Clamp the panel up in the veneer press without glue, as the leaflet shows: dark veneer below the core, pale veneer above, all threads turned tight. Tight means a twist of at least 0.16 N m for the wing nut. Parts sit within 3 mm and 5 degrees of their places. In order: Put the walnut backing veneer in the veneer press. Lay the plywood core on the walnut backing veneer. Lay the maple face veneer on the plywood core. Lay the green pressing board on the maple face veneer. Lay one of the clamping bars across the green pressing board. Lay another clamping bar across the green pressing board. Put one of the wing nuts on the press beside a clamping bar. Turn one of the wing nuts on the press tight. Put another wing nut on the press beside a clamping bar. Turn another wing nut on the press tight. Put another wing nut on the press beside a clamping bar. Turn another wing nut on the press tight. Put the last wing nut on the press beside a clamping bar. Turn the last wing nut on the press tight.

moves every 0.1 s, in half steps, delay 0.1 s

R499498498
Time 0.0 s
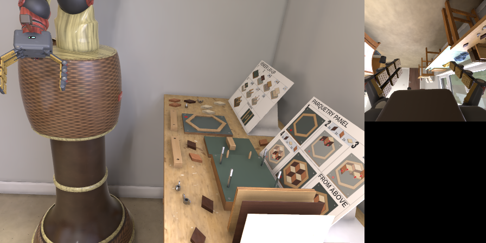C526 R408569418523568430595500531132e404440529

B503497500
B510488500
B519477500
R506502491 B527468500
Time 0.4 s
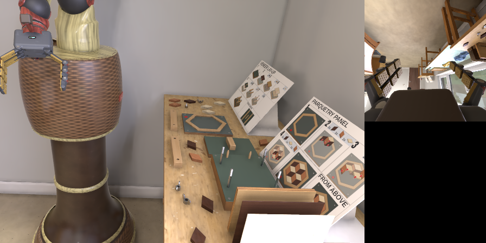C526 R409568416523567430595500531132e406440527

B534460499
B538455499
B539454500
B537456500
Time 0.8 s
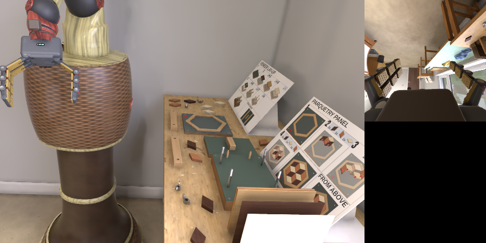C526 R425569397523568430595500531132e419440510

B532462499
B525470499
B516481500
B507492500
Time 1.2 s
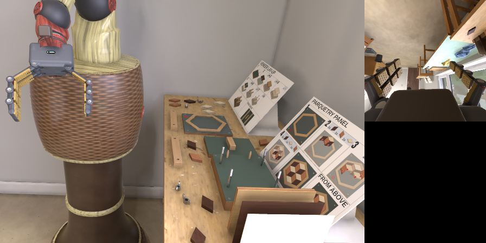C526 R437569381522568430595500531132e432440495

hold
hold
hold
hold
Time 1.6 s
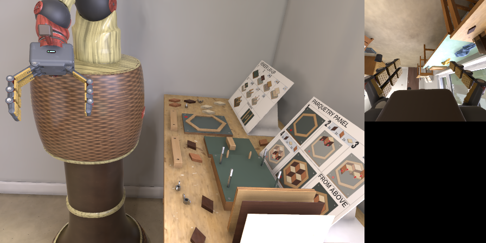C526 R437569382523567430595500530132e434440493

hold
hold
hold
hold
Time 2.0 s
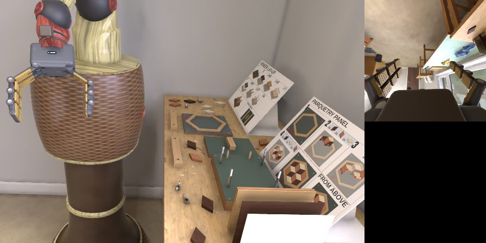C526 R437569381522568430595500531132e434440492

R494474495501492502460
R492446489504484505460
R492422479505474506460
R495410476506468508500
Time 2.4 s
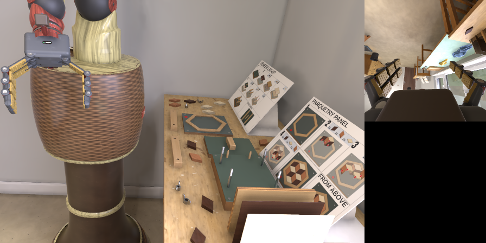C526 R436562380526569432593502538132e434435490

R515406472509460509500
R542410472510454510460
R572432473509452513460e495456469
R595456478508454511460
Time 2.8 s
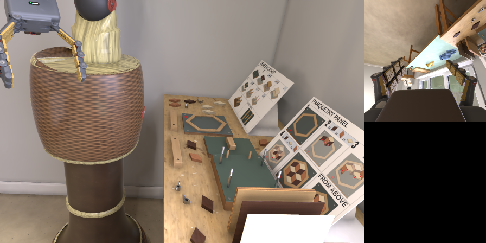C526 R442543374538575446577506563113e432418483

R610478485507460510460
R614490487507464507460
R617494488507464507460
R614496487505466506460
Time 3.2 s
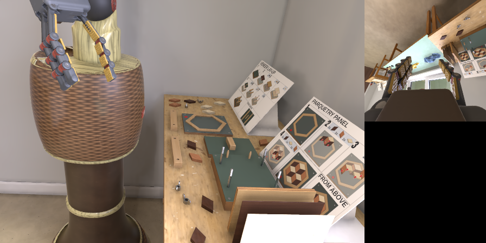C526 R464539370545581462556507582075e432414475

R612498488505466506460
R612500491505466506460
R612506491506468505500
R611516494505470504500
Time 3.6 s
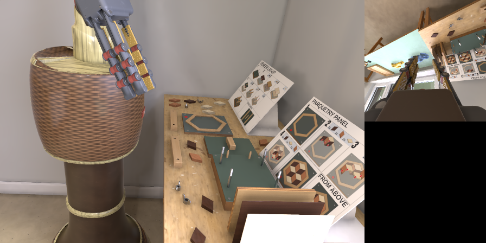C526 R489540367547585477534506594039e437413462

R609528493504474505500
R605538496502478503500
R599548498504480502500
R592556501503484500500
